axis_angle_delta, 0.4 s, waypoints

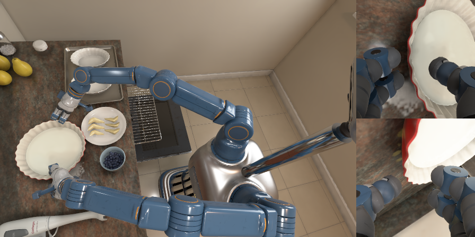R 725 -389 993, 62 35 -70, 15 82 55, 28, tips 0 -26 116, 15 25 118, -15 25 118. L 740 -121 994, 57 -43 -70, 5 -83 55, 27, tips 0 25 115, 15 -24 117, -15 -24 117. Camera 457 69 1792, -25 -41 -88, -96 22 17

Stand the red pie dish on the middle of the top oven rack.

right position: 0.6 1.4 -4.3; gripper: 2.9; thumb: 0.0 0.0 0.0; index: 0.0 0.0 0.0; middle: 0.0 0.0 0.0
left position: 0.5 -1.5 -4.1; rotation: -0.06 -0.78 0.62 0.1; gripper: 2.7; thumb: 0.0 0.0 0.0; index: 0.0 0.0 0.0; middle: 0.0 0.0 0.0
